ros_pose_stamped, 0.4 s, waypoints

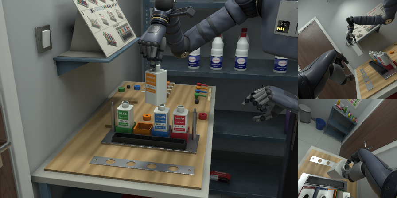R 541 -200 337, 1 0 -100, 86 50 1, 12, tips 15 27 124, 15 64 125, 6 45 62, -10 43 56, -22 42 51. L 399 91 241, 44 -63 -64, -37 53 -77, 24, tips 15 -20 124, 15 -74 126, 7 -43 74, -10 -40 66, -22 -39 60. Base. Camera 1127 659 610, -51 -79 -35, -84 55 -1
right_pose: {position: {x: 0.5408, y: -0.2003, z: 0.3369}, orientation: {x: 0.499, y: 0.867, z: 0.003, w: 0.001}}
right_gripper: {position: 0.0122}
right_thumb: {thumb_x: 0.0145, thumb_y: 0.0271, thumb_z: 0.1244}
right_index: {index_x: 0.0152, index_y: 0.0635, index_z: 0.1250}
right_middle: {middle_x: 0.0065, middle_y: 0.0450, middle_z: 0.0623}
right_ring: {ring_x: -0.0104, ring_y: 0.0431, ring_z: 0.0556}
right_little: {little_x: -0.0222, little_y: 0.0418, little_z: 0.0509}
left_pose: {position: {x: 0.3986, y: 0.0914, z: 0.2413}, orientation: {x: -0.273, y: 0.864, z: -0.403, w: 0.126}}
left_gripper: {position: 0.0238}
left_thumb: {thumb_x: 0.0148, thumb_y: -0.0199, thumb_z: 0.1242}
left_index: {index_x: 0.0155, index_y: -0.0740, index_z: 0.1258}
left_middle: {middle_x: 0.0065, middle_y: -0.0434, middle_z: 0.0744}
left_ring: {ring_x: -0.0100, ring_y: -0.0398, ring_z: 0.0664}
left_little: {little_x: -0.0215, little_y: -0.0389, little_z: 0.0597}
base: {forward: 0.0000, left: 0.0000, turn_left: 0.000}

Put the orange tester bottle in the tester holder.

right_pose: {position: {x: 0.5469, y: -0.2446, z: 0.3409}, orientation: {x: 0.447, y: 0.894, z: 0.002, w: 0.001}}
right_gripper: {position: 0.0000}
right_thumb: {thumb_x: 0.0158, thumb_y: 0.0442, thumb_z: 0.1200}
right_index: {index_x: 0.0183, index_y: 0.0470, index_z: 0.1198}
right_ring: {ring_x: -0.0106, ring_y: 0.0434, ring_z: 0.0554}
right_little: {little_x: -0.0216, little_y: 0.0419, little_z: 0.0514}
left_pose: {position: {x: 0.3985, y: 0.0918, z: 0.2412}, orientation: {x: -0.273, y: 0.864, z: -0.403, w: 0.126}}
left_gripper: {position: 0.0236}
left_thumb: {thumb_x: 0.0147, thumb_y: -0.0199, thumb_z: 0.1242}
left_index: {index_x: 0.0154, index_y: -0.0739, index_z: 0.1258}
left_middle: {middle_x: 0.0057, middle_y: -0.0434, middle_z: 0.0743}
left_ring: {ring_x: -0.0100, ring_y: -0.0399, ring_z: 0.0664}
left_little: {little_x: -0.0217, little_y: -0.0388, little_z: 0.0594}
